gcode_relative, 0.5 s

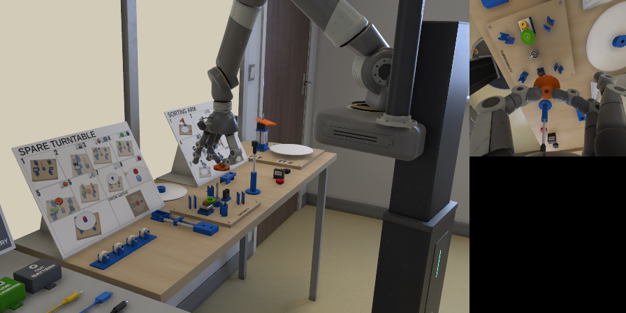R 515 108 937, -1 0 -100, 99 -10 -1, 15, tips 0 -22 159, 30 95 176, 0 17 160, -30 96 176. Base. Camera -430 1189 1356, 61 -75 -27, -77 -64 3

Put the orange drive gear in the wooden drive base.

G91 G1 X-30.6 Y51.4 Z-13.1 A0.1 B-0.3 C16.2 S0.8
